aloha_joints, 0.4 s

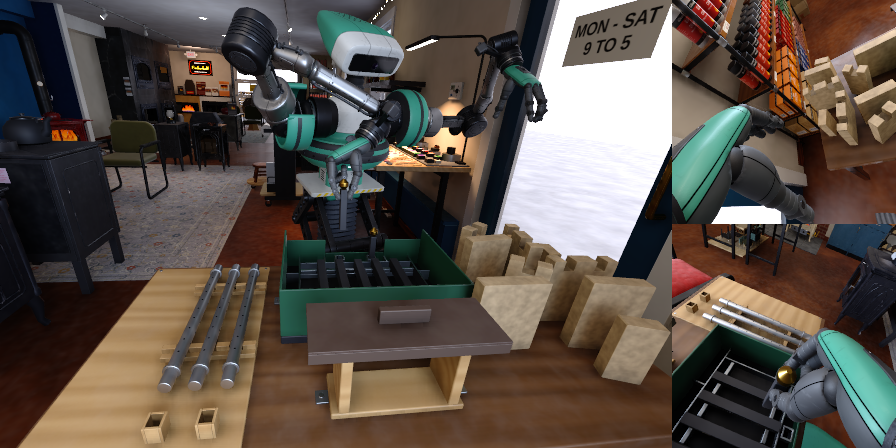R joints 138 32 -121 127 -77 106 15, 382 -182 246, 34 -11 -94, -30 -95 0, 3, tips 15 33 124, 16 59 126, 7 45 63, -10 42 56, -22 41 51. L joints -4 85 62 124 94 -103 31, 352 363 425, 0 1 -100, -100 0 0, 96, tips 15 12 123, 21 -106 124, 4 -106 125, -13 -107 122, -28 -104 102. Torso joints 244. Base. Camera 996 -485 455, -84 39 -38, 41 91 4
[-0.075, 1.484, 1.074, 2.172, 1.643, -1.790, 0.536, 1.00, 0.015, 0.012, 0.123, 0.021, -0.106, 0.124, 0.004, -0.106, 0.125, -0.013, -0.107, 0.122, -0.028, -0.104, 0.102, 2.402, 0.551, -2.117, 2.208, -1.349, 1.843, 0.265, 0.03, 0.015, 0.033, 0.124, 0.016, 0.059, 0.126, 0.007, 0.045, 0.063, -0.010, 0.042, 0.056, -0.022, 0.041, 0.051, 0.244, 0.000, 0.000, 0.000]

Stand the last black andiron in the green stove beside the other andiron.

[-0.078, 1.481, 1.071, 2.173, 1.639, -1.787, 0.535, 1.00, 0.015, 0.012, 0.123, 0.021, -0.106, 0.124, 0.004, -0.106, 0.125, -0.013, -0.107, 0.122, -0.028, -0.104, 0.102, 2.447, 0.453, -2.089, 2.287, -1.211, 1.782, 0.399, 0.00, 0.017, 0.051, 0.118, 0.019, 0.041, 0.119, 0.007, 0.045, 0.063, -0.011, 0.042, 0.056, -0.021, 0.041, 0.051, 0.246, 0.000, 0.000, 0.000]
